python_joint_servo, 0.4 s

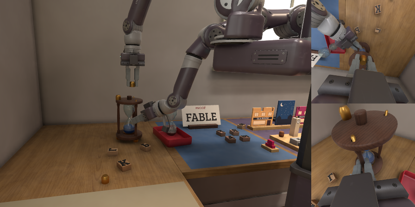R joints -56 93 7 62 40 -45 -13, 476 249 105, 79 36 -50, 41 -91 0, 12. L joints 13 34 23 94 0 29 143, 455 281 276, 1 0 -100, 41 91 0, 23. Torso joints 907. Base. Camera -255 704 365, 77 -60 -21, -61 -79 3
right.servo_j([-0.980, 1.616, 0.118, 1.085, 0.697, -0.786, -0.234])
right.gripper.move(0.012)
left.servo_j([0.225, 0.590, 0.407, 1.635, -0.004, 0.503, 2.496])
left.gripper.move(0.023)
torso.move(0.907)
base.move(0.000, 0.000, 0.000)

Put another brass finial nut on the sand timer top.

right.servo_j([-0.979, 1.616, 0.117, 1.083, 0.695, -0.780, -0.232])
right.gripper.move(0.000)
left.servo_j([0.139, 0.682, 0.410, 1.561, 0.000, 0.483, 2.971])
left.gripper.move(0.020)
